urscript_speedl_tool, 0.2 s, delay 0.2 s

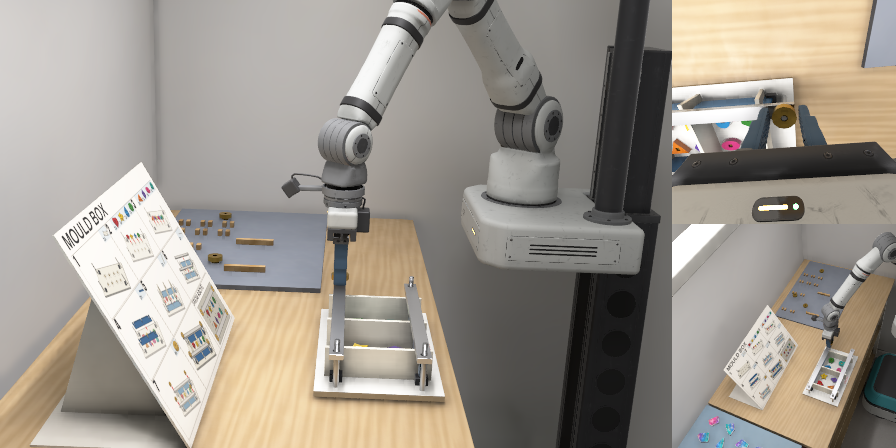R 24 454 1339, 0 100 0, 1 0 100, 35. Base. Camera 537, 1 27 96, 100 -4 0

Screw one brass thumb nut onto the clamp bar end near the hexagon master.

speedl(in_tool([-0.002, 0.002, -0.002, 0.03, 0.02, 2.07]), a=5)
rq_move(199)
set_base([0.000, 0.000, 0.00])
